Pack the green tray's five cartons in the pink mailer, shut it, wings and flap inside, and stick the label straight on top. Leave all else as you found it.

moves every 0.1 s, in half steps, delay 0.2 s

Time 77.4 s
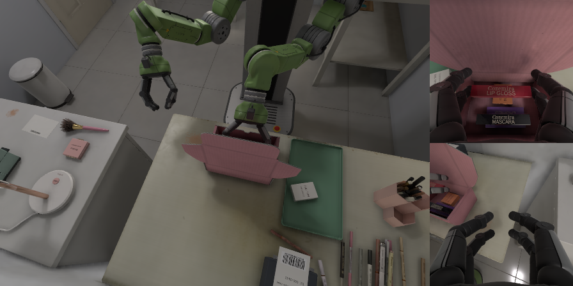C562 R445634354508566425401500489026t518479647i518521646m482521646r482479646e487633447 L509645315481564426403500525103t518560647i518441647m482440646r482560646e572630414

L502556502
L502536502
L502518502m500513502r500487501
hold
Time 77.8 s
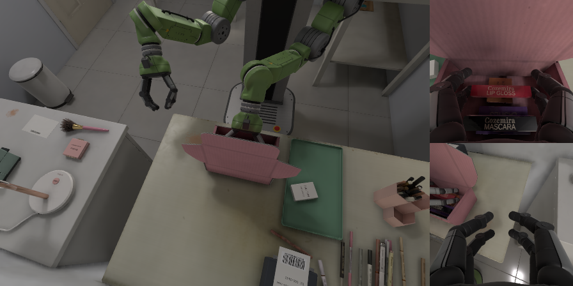C562 R445634354508566425401500489026t518479647i518521646m482521646r482479646e487633447 L507658316481564426403500524103t518560647i518441647m482440646r482560647e573633416

hold
L502500502
hold
Lm500514502
Lt500503500i500497500m500511502r500490502
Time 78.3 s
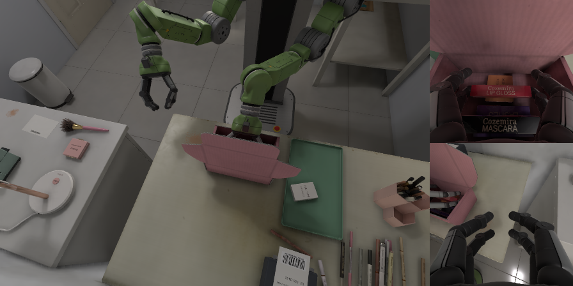C562 R445634354508566425401500489026t518479647i518521646m482521646r482479646e487633447 L507660316481564426403500525103t518560647i518441647m482439646r482560646e573634416

Lt500508500i500492500m500505503r500496503
L502498500m500504503r500498503
L502496502m500502503r500498503
Lm500501502r500499502
L502496500m500500501r500500501
L502496500m500499500r500501500
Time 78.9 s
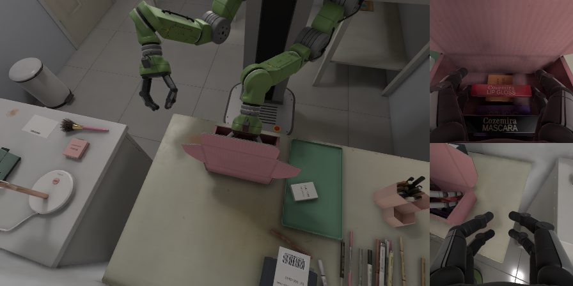C562 R445634354508566425401500489026t518479647i518521646m482521646r482479646e487633447 L507660316481564426403500525119t518567647i518433647m482439649r482562648e573634416

L502494502500500500500m500499499r500502499
L502494502m500498499
L502492502m500496498r500504498
L503482504m500496498
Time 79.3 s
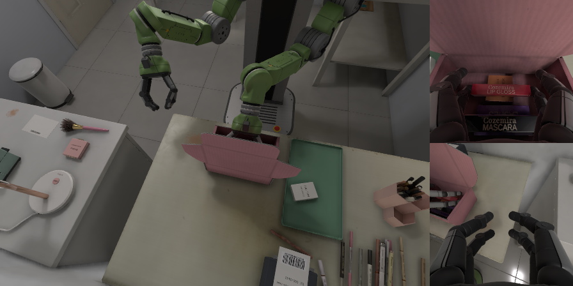C562 R445634354508566425401500489026t518479647i518521646m482521646r482479646e487633447 L507659316481564426403500525119t518568647i518432647m482437649r482563649e573633416

L506454513500504500500
L510428519502510500500m500498499r500502499e508494501
L518424519502522500500e516494502
L526436518502532500500e526496503
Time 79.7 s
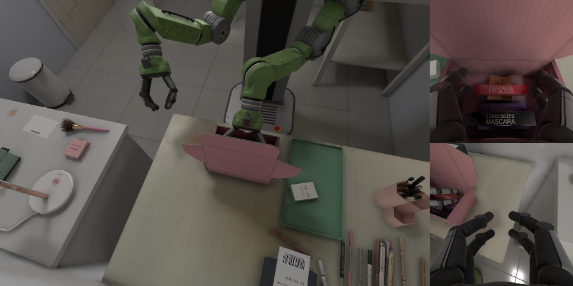C562 R444634354508566425401500489026t518479647i518521646m482521646r482479646e487633447 L508653318480564426404500527119t518568647i518432647m482433647r482567647e573633416

L539454513502536500500
L553474509502536500500
L574484504502536500500
L595490501502538500500
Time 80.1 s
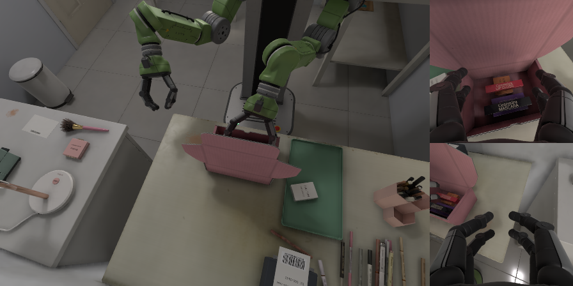C562 R445634354508566425401500489026t518479647i518521646m482521646r482479646e487633447 L514641321464566434412500548119t518568647i518432647m482433647r482568647e578632418

L606494490502538498500
L610500478502536498500
L600504463502536498500
L587510453500538498500
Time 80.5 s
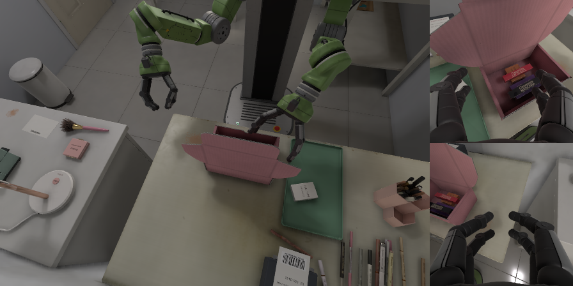C562 R445634354508566425401500489026t518479647i518521646m482521646r482479646e487633447 L533639320448566447428499569119t518568647i518432647m482433647r482568647e587632420

L570514445500538498500
L556518443500538498500
L542522439500538498500
L533528438501538496500
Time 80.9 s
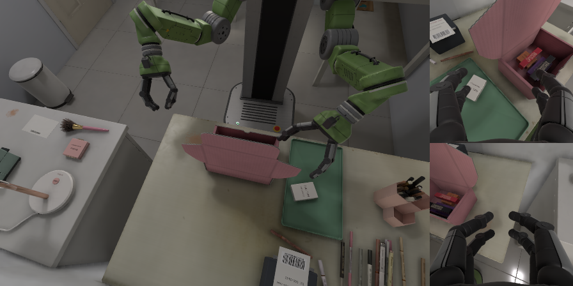C562 R445634354508566425401500489026t518479647i518521646m482521646r482479646e487633447 L550642310436567463450499586119t518568647i518432647m482433647r482568647e592629408

L523536436501536496500
L514540439501534496500
L504540454500526498500
L496534471498516498500
